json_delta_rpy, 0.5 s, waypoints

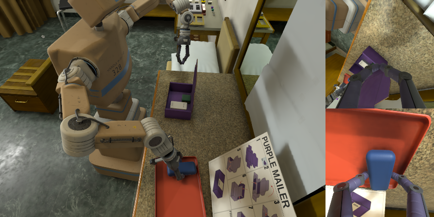R 486 -413 30, 36 10 -93, -27 96 0, 49, tips 0 -33 146, 0 33 146. L 407 187 155, 2 -42 -91, 67 67 -30, 0, tips 0 7 146, 0 -7 146. Base. Camera 474 -750 785, -13 65 -75, 98 19 0

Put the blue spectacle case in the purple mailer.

{"right": {"position": {"x": -31.7, "y": 57.6, "z": 71.3}, "rotation": {"roll": 0.2, "pitch": -0.2, "yaw": -2.3}, "grip": 0.27, "thumb": {"thumb_x": 0.0, "thumb_y": 17.1, "thumb_z": -4.0}, "index": {"index_x": 0.0, "index_y": -25.3, "index_z": -6.4}}, "left": {"position": {"x": 0.0, "y": -0.1, "z": 0.0}, "thumb": {"thumb_x": 0.0, "thumb_y": -2.7, "thumb_z": -1.0}, "index": {"index_x": 0.0, "index_y": 4.0, "index_z": -2.0}}}
